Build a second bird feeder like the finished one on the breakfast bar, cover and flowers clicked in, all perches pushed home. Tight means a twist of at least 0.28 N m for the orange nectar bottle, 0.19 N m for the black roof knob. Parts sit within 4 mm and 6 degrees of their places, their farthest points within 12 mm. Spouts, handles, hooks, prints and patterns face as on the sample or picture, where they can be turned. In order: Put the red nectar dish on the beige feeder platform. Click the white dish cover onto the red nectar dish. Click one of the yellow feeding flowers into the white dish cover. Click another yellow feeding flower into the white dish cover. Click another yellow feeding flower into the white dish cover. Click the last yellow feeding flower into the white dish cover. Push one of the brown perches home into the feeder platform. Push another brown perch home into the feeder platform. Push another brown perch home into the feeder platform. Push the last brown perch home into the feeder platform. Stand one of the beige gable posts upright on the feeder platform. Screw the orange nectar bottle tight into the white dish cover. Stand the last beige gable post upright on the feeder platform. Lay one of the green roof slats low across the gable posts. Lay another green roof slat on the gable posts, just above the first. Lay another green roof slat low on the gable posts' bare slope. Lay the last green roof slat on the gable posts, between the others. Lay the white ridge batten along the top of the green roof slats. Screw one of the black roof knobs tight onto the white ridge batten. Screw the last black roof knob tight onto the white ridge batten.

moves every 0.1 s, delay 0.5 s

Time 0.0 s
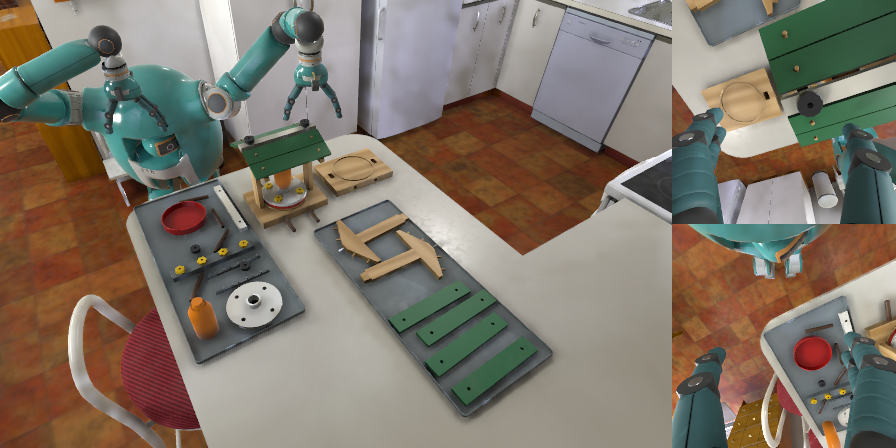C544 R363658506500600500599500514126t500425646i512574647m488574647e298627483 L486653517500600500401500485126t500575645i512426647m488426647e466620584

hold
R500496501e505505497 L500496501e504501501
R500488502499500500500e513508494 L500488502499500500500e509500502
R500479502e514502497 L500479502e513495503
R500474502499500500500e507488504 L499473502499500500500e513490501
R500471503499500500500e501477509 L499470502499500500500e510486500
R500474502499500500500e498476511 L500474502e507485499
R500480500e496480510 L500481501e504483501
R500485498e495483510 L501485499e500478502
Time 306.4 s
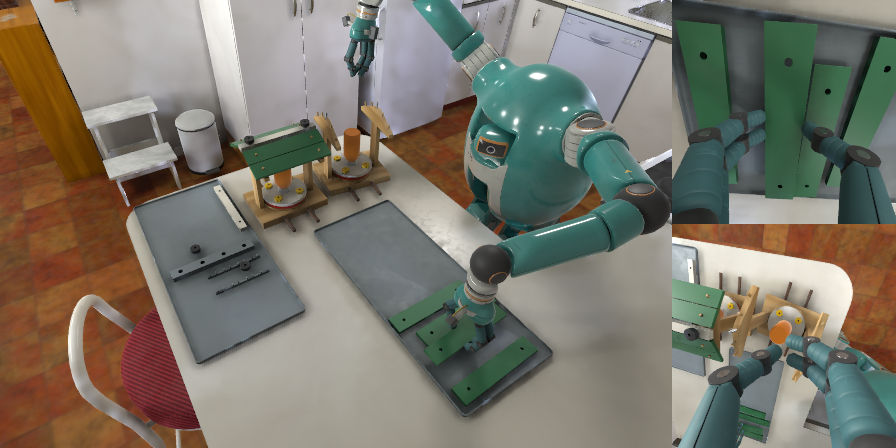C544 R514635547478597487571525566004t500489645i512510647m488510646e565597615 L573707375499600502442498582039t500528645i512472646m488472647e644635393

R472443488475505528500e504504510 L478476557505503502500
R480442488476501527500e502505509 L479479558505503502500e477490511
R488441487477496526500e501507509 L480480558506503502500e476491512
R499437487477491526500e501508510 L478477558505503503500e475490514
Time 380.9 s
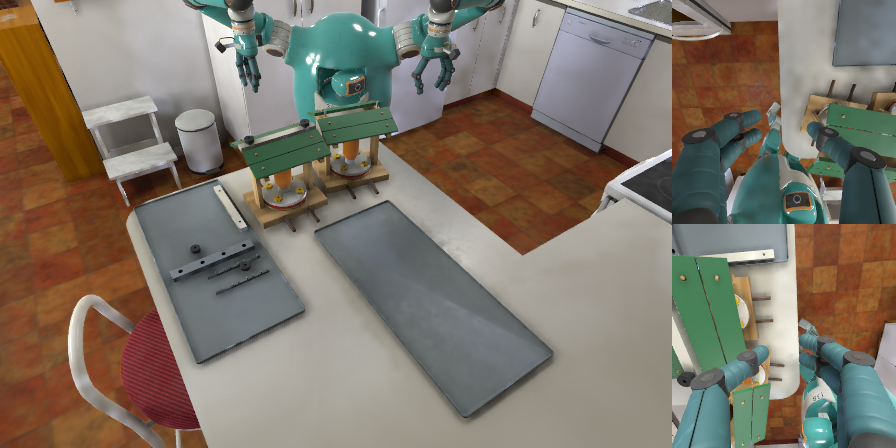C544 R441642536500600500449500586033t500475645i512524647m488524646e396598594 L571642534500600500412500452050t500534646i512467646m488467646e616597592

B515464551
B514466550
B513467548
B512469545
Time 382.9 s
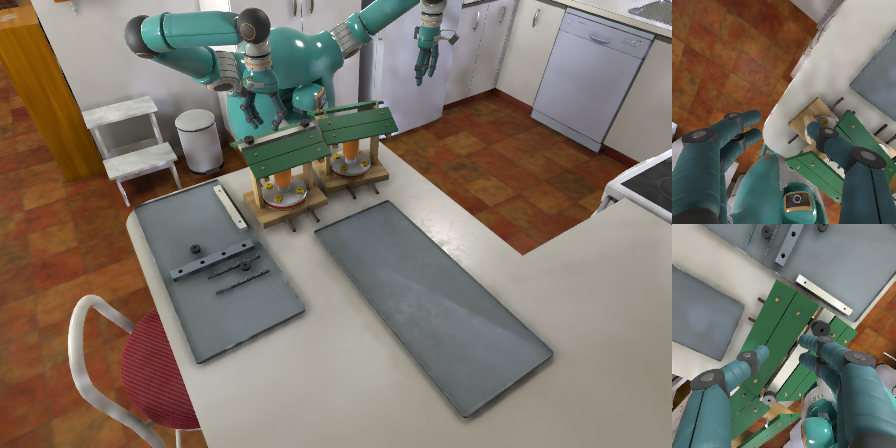C544 R458642482500600500410500544033t500475645i512524647m488524646e389598506 L568642552500600500453500412050t500534646i512467646m488467646e575597625

R488499499500496500500
R474498499500491499500
R456496498500485498500
R441495497501480498500
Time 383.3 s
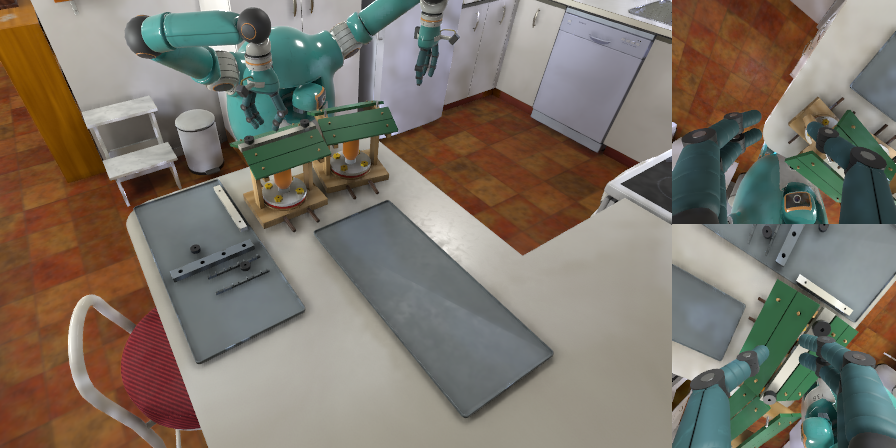C544 R459642483500600500410500544033t500475645i512524647m488524646e390598506 L569642552500600500453500412050t500534646i512467646m488467646e575597625

R435496497501478499500
R437499497501478499500
R443505497501478499500
R450513498500477499500
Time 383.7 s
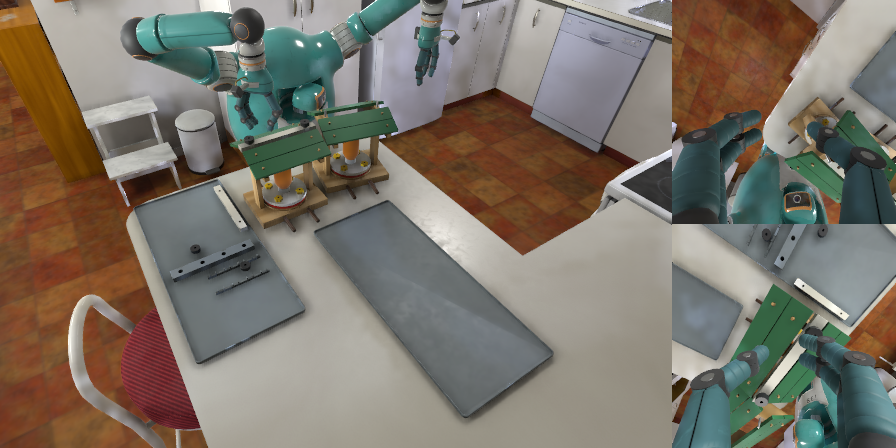C544 R454641482501600500408501538033t500475645i512524647m488524646e385600506 L569642552500600500453500412050t500534646i512467646m488467646e575597625

R462525498500478499500
R473536499500479498500
R485548500500479498500
R494557501500480498500
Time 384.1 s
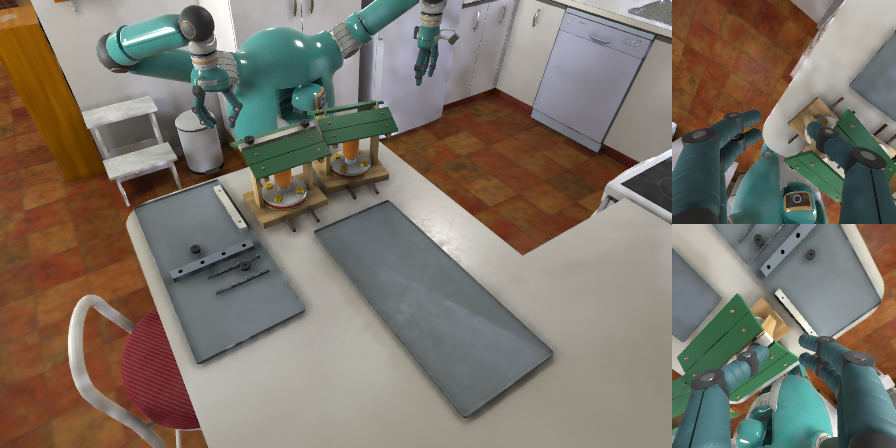C544 R427640481504600501400504508033t500475645i512524647m488524646e365610512 L568642552500600500453500412050t500534646i512467646m488467646e575597625

R502562502500484499500
R506563504500487499500e492512505
R509562506500491498500e496510502
R511559507500494498500
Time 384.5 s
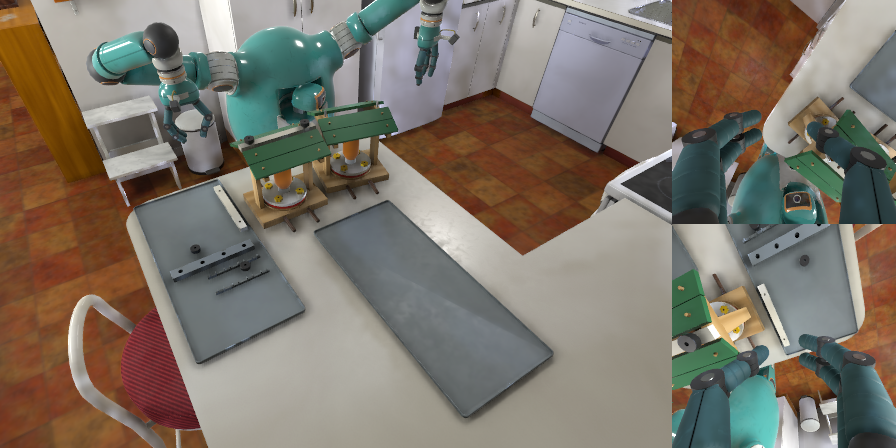C544 R410650480506600503403506476033t500475645i512524647m488524646e352622519 L568642552500600500453500412050t500534646i512467646m488467646e575597625

R511556508
R512550508
R509537506
R505522503
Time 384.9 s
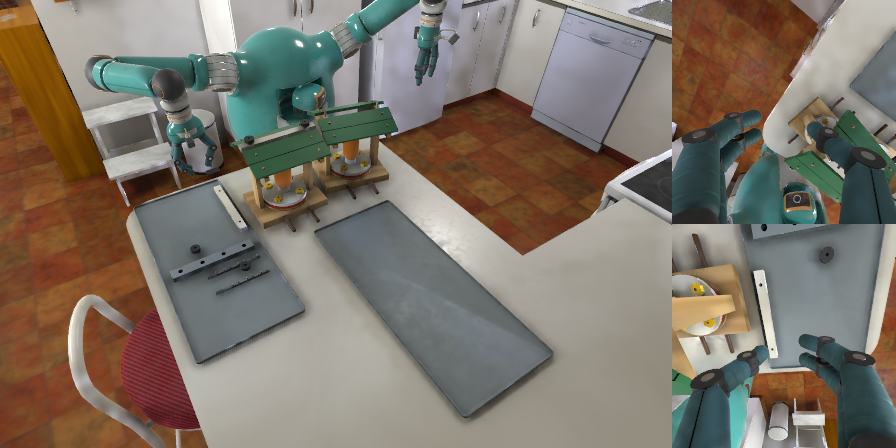C544 R410676481506600505412508453033t500475645i512524647m488524646e347628523 L568642552500600500453500412050t500534646i512467646m488467646e575597625

R502509501
hold
R500500500
hold
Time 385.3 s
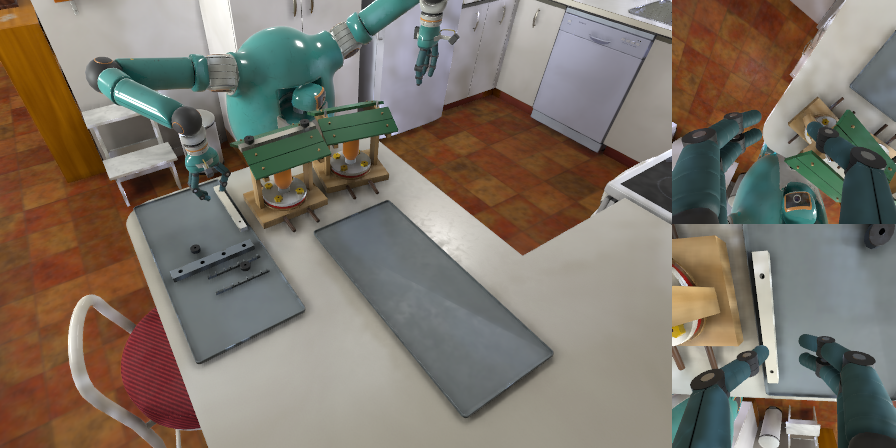C544 R415700484507600505415509448033t500475645i512524647m488524646e348628520 L568642552500600500453500412050t500534646i512467646m488467646e575597625

hold
R500503500
R500508500
R500513501
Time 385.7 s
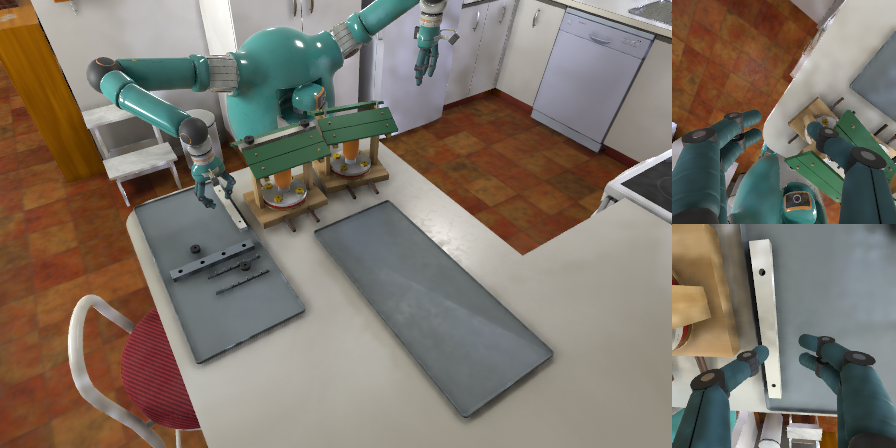C544 R416706485508600505415509449033t500475645i512524647m488524646e350628518 L568642552500600500453500412050t500534646i512467646m488467646e575597625

R501515500
R500512500
R498508499
R496503498500501499500
R493502495
R490502494
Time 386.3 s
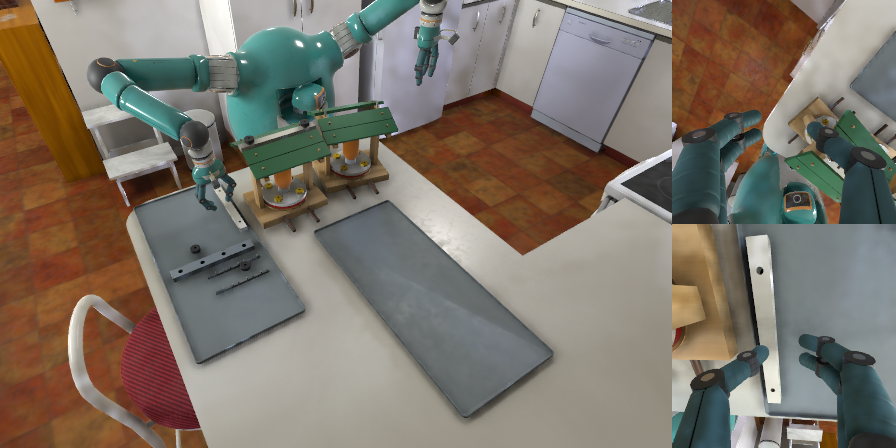C544 R416709485508600505415509449033t500475645i512524647m488524646e350628518 L568642552500600500453500412050t500534646i512467646m488467646e575597625

R488502493
R487502493t500502500
R488502493
R491500494t500503500
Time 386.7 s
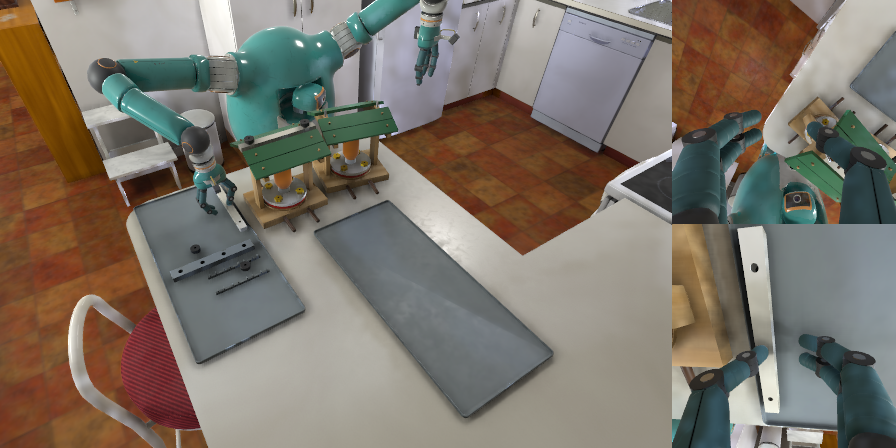C544 R415713485508600505415510449034t500474645i512524647m488524646e351628517 L568642552500600500453500412050t500534646i512467646m488467646e575597625

R495498496499500502500
R503496498498500503500t500503500
R510494499498500504500t500501500
R514495499498500504500t500499500
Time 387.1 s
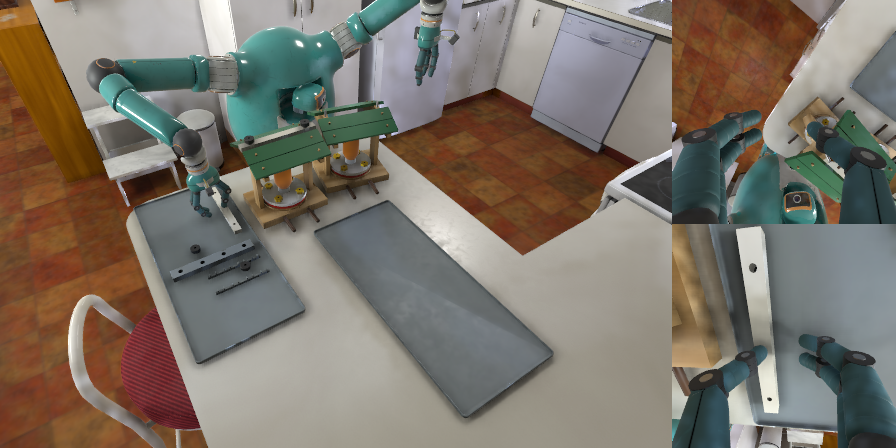C544 R411713482509599505415510449035t500473646i512524647m488524646e349629519 L568642552500600500453500412050t500534646i512467646m488467646e575597625

R515496498497500504500
R511497499498500503500
R507498500499500502500
hold
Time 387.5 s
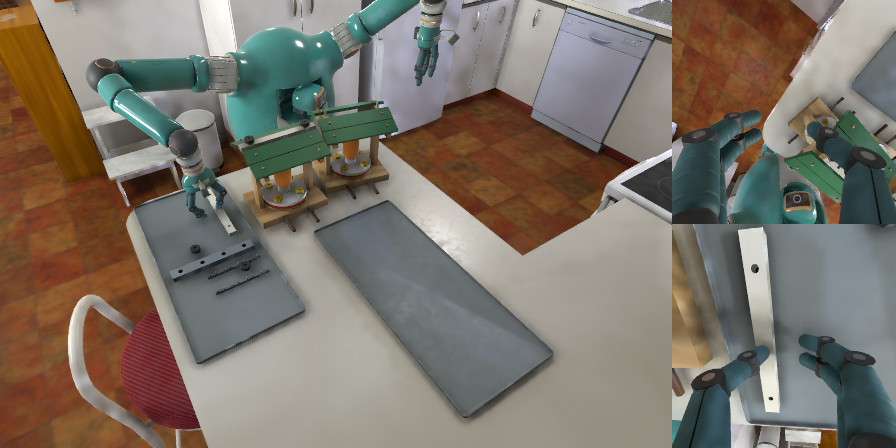C544 R409712480507600504414508449032t500475646i512524647m488524646e349629519 L568642552500600500453500412050t500534646i512467646m488467646e575597625

hold
hold
R501503499
R502507499500500501500
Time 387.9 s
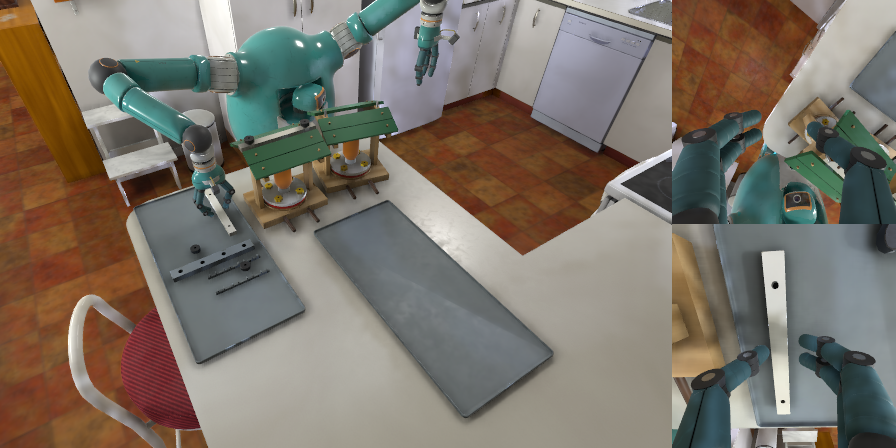C544 R415710480501600500414501449033t500475646i512524647m488524646e353626514 L568642552500600500453500412050t500534646i512467646m488467646e575597625

R501510499
R501511500
R501509500500501500500
R500506500
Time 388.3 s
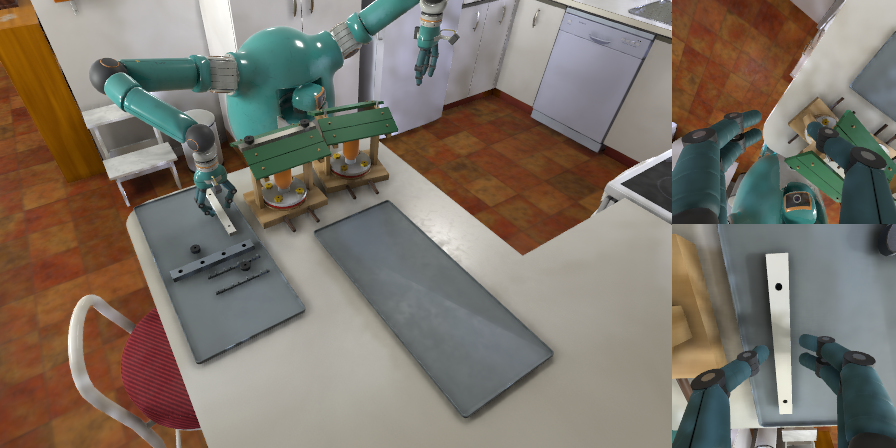C544 R416710480501600500414501449033t500475646i512524647m488524646e354626514 L568642552500600500453500412050t500534646i512467646m488467646e575597625

hold
hold
hold
Rt500505500i500495500m500495500
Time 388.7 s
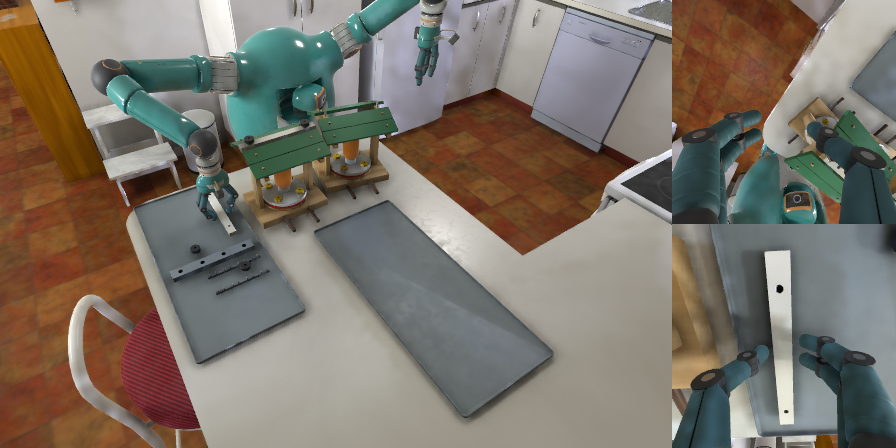C544 R416714479500600500414500449033t500475646i512524647m488524646e356626512 L568642552500600500453500412050t500534646i512467646m488467646e575597625

hold
Rt500505500i500495500
Rt500505500i500495500m500495500
Rt500505500i500495500m500495500
hold
Rt500504498i500497499m500498499
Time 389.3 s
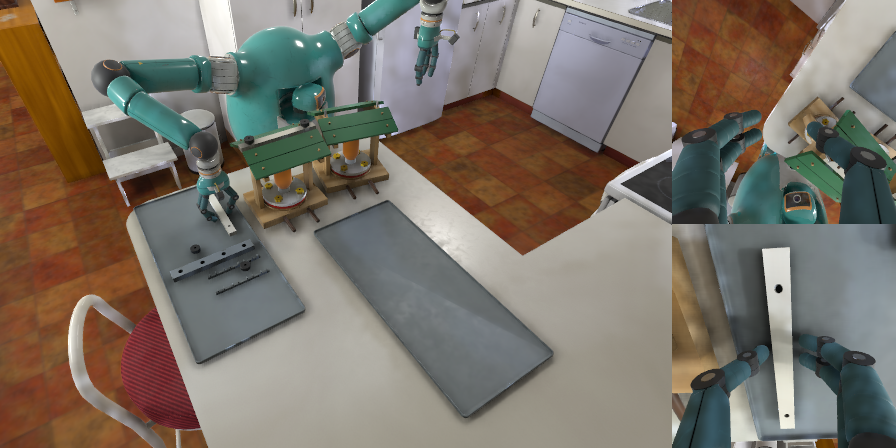C544 R416715479499600500414500450031t500475646i512524647m488524646e357626511 L568642552500600500453500412050t500534646i512467646m488467646e575597625

Rt500509496i500493497m500495498
Rt500513494i500491496m500492496
Rt500512495
Rt500512496i500490497m500491497
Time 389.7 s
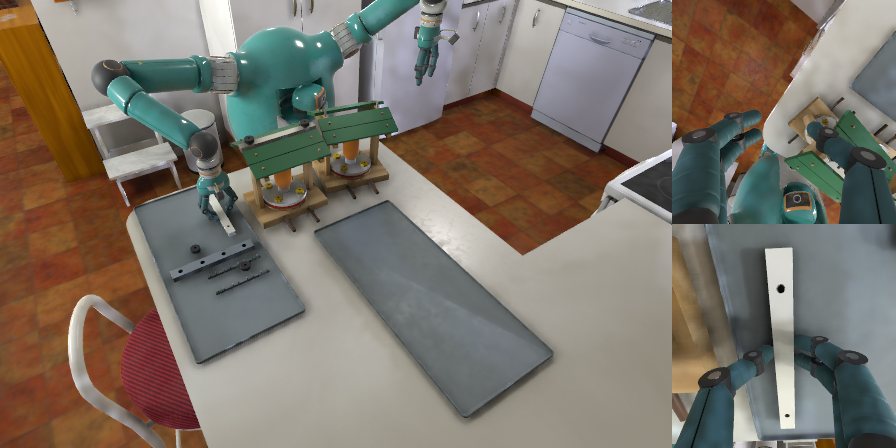C544 R416715479500600500414500450020t500481646i512518647m488518647e357626511 L568642552500600500453500412050t500534646i512467646m488467646e575597625

hold
hold
R500493500 L505498509500499500500
R500484500 L511496520500497500500
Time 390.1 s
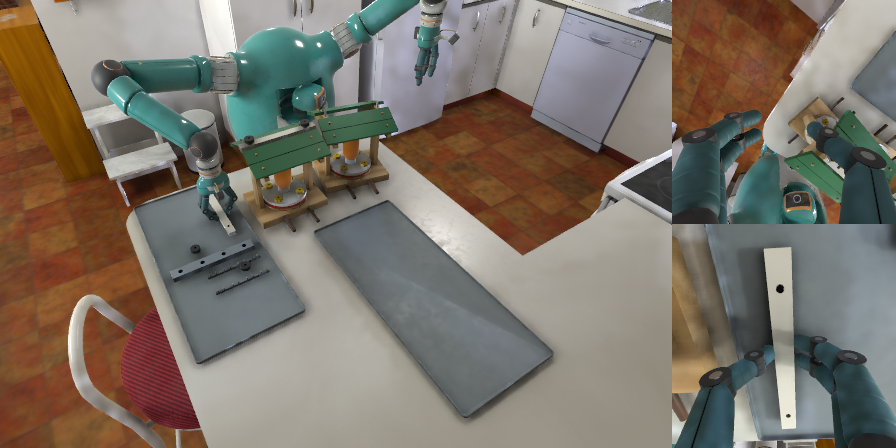C544 R416715479500600500414500450017t500483645i512517646m488517646e357626511 L568642552500600500453500412050t500534646i512467646m488467646e575597625

R498469499 L520496537500494500500
R496456498 L528498552500491500500
R495444497 L532499560500490500500
R494439496500499501500 L531500558500491500500
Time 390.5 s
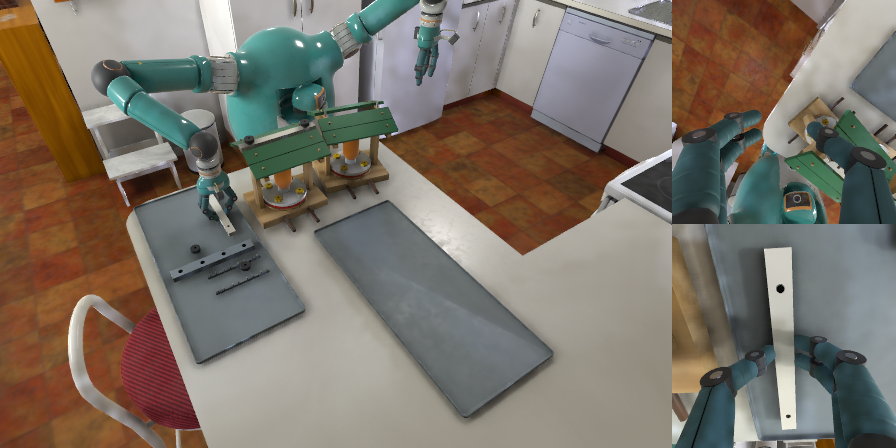C544 R416715479500600500414500450017t500483645i512517647m488517646e357626511 L568642552500600500453500412050t500534646i512467646m488467646e575597625

R494438496500497501500 L523501543501493500500
R496438497500495500500 L515502526501496500500
R499440498500494500500 L507502511
R502443500500494501500
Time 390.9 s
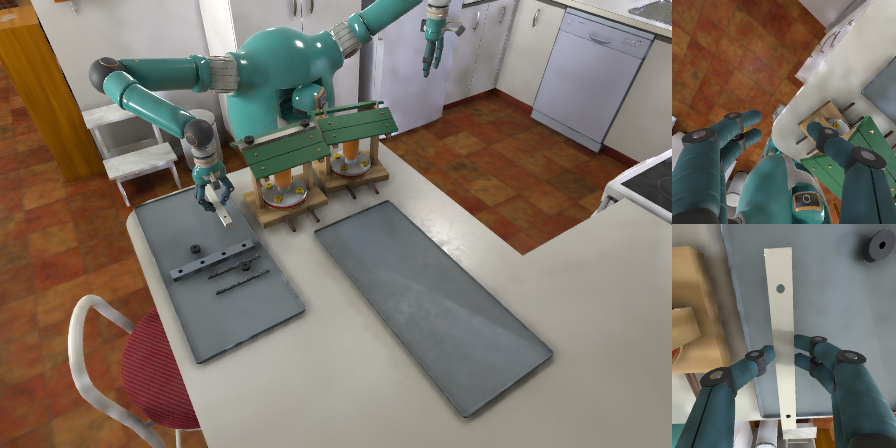C544 R416703479500600500414500450017t500483645i512517647m488517646e353626515 L576640566500600500460500408050t500534646i512467646m488467646e578603638

R510451505500493501500 L500500500
R519459510500491501500
R533467516500487501500e522478488
R544473522500484500500e529473487
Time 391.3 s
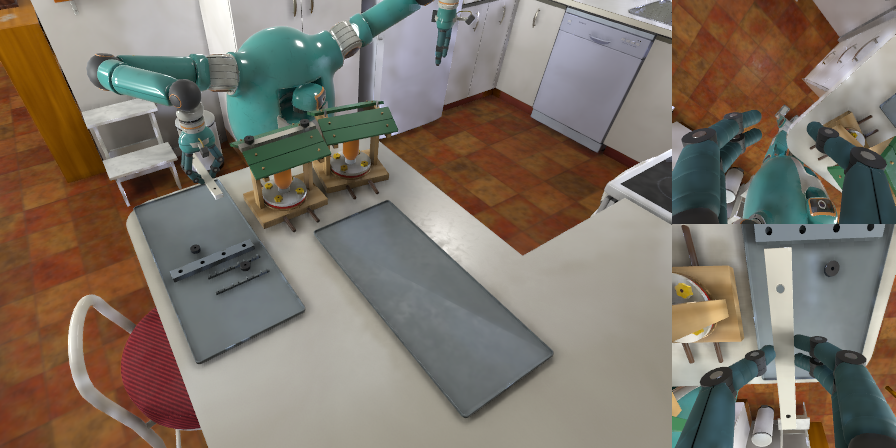C544 R413676478500600500416500446017t500483645i512517647m488517646e351625518 L586641586500600499470499405050t500534646i512467646m488467646e580613653

R552478525500482500500
R555484525501481500500
R557487526501481500500
R557490527500481500500e544475490
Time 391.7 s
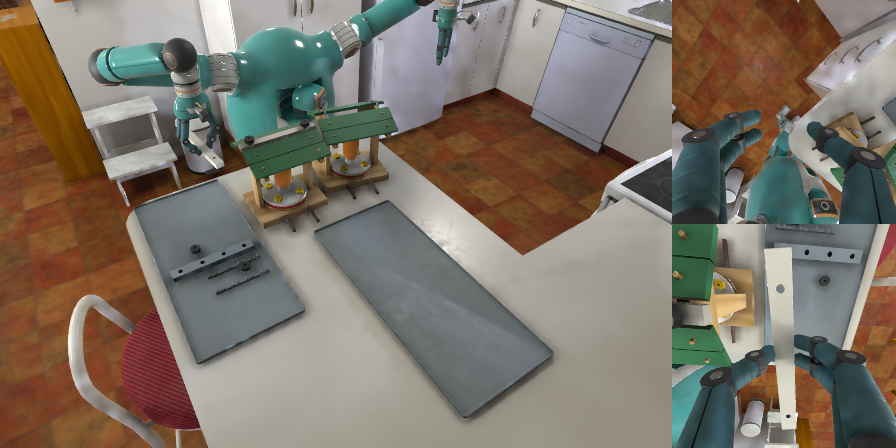C544 R417654480500600499422499437017t500483645i512517647m488517646e356619515 L587641587500600500470500405050t500534646i512467646m488467646e580613654

R556492530500481500500e547476493
R554493532500481500500e548478496
R553494534501481499500e548482498
R553495535501481499500e549484501
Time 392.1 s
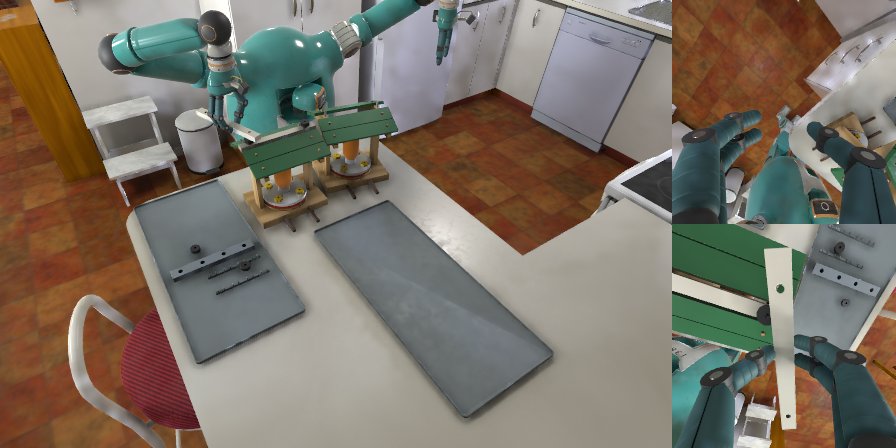C544 R438644490499600499441499419017t500483645i512517647m488517646e370608509 L587641587500600500470500405050t500534646i512467646m488467646e580613654

R553497534500481500500e553487503 Le499499501
R554498534500481500500e554489506
R556500533500481499500
R556504531500481499500
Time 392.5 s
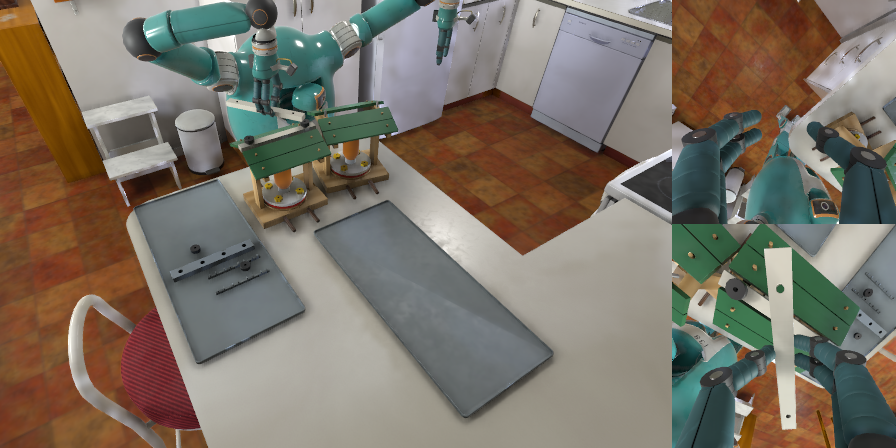C544 R463640502499600499466499406017t500483645i512517647m488517646e391598505 L587641586500600500470500405050t500534646i512467646m488467646e580613654

R554509529500481500500e556503512
R551512528500482500500e552505515 L500500500500499500500
R543518524500485499500e543508513
R532522519500489499500
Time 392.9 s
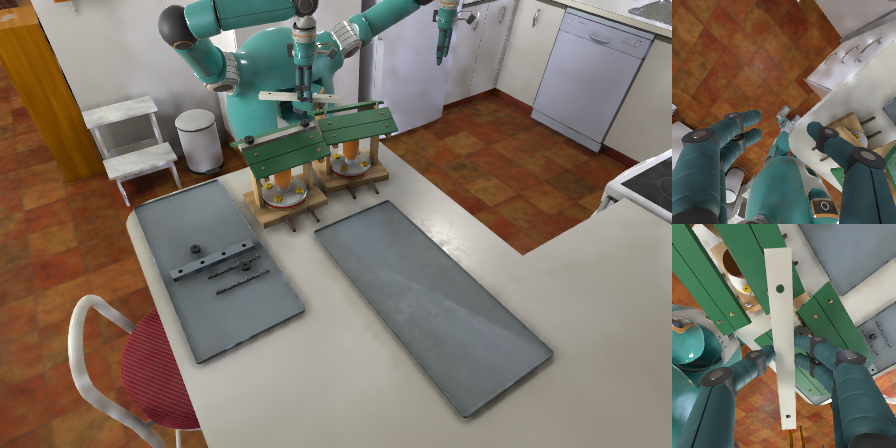C544 R486638517499600499495499400017t500483645i512517647m488517646e414592507 L587641586500600500470500405050t500534646i512467646m488467646e579612654

R517518510500494499500
R507513504501497499500
R501507500
R500503500500500500500
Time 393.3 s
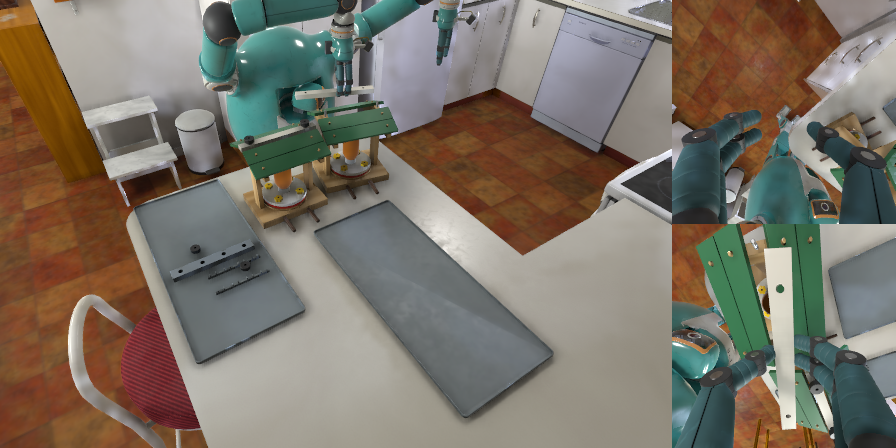C544 R509642530499600499523499403017t500483645i512517647m488517646e439592512 L587641586500600500470500404050t500534646i512467646m488467646e579612654

hold
Ri500489496
hold
hold
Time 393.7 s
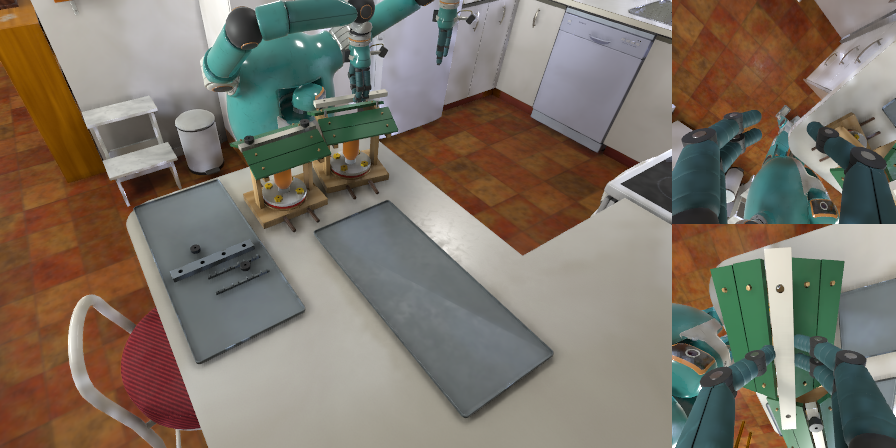C544 R519649535500600499533499406017t500483645i512517647m488517646e448596514 L587641587500600500471500404050t500534646i512467646m488467646e579613654

R500501501
R501502502500501500500
R502503503
R501504502
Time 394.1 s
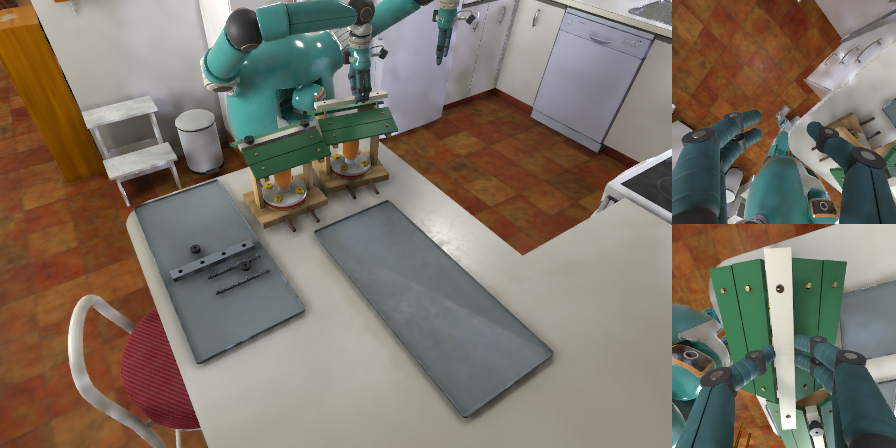C544 R519650535500600499533499406017t500483645i512517647m488517646e448596514 L587641587500600500471500404050t500534646i512467646m488467646e579613654

R500504501
R500503500
R500502500
hold
hold
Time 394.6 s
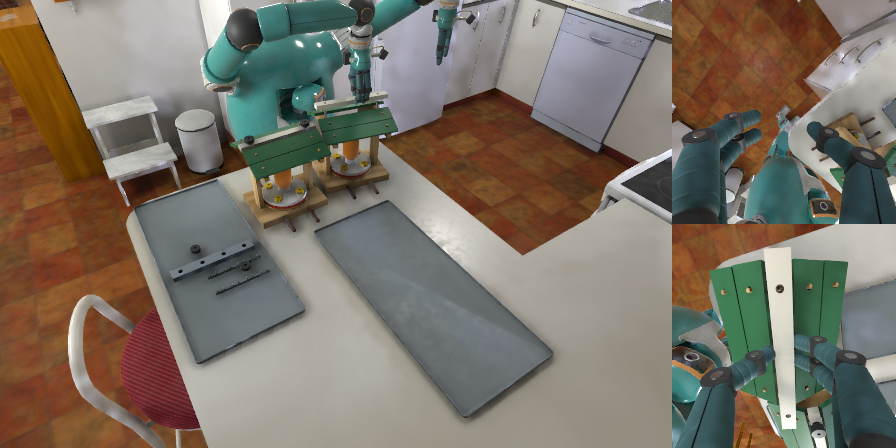C544 R519651536500600499532499405017t500483645i512517647m488517646e449596514 L587641586500600500471500404050t500534646i512467646m488467646e579613654

hold
R500501500
R500502500
R500504501
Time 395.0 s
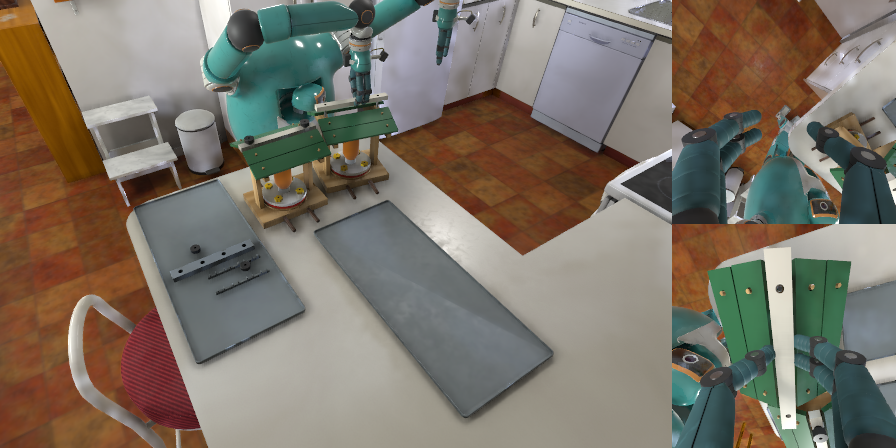C544 R519652536500600499532499405017t500483645i512517647m488517646e449597514 L587641586500600500471500404050t500534646i512467646m488467646e579613654

R500506501
R500505500
R500503500
hold
R500501500
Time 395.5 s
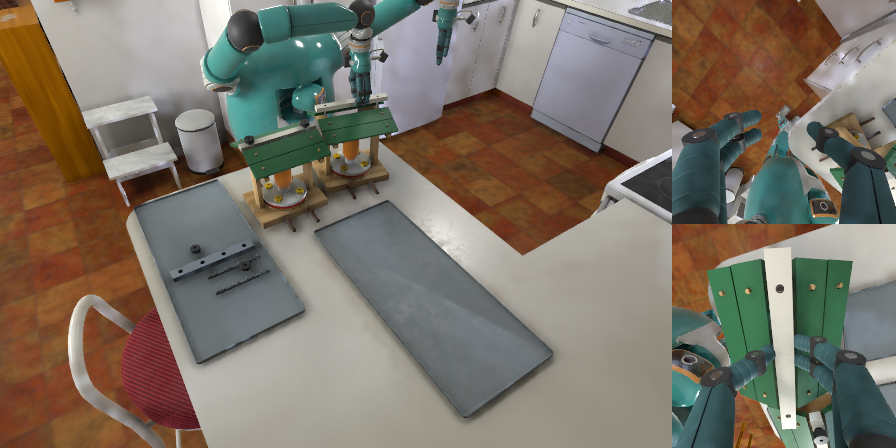C544 R519653536500600499532499405017t500483645i512517647m488517646e449597513 L587641586500600500471500404050t500534646i512467646m488467646e579613654

hold
hold
R500501500t500509497i500492497m500493498
R500503500t500503499i500497499m500498499
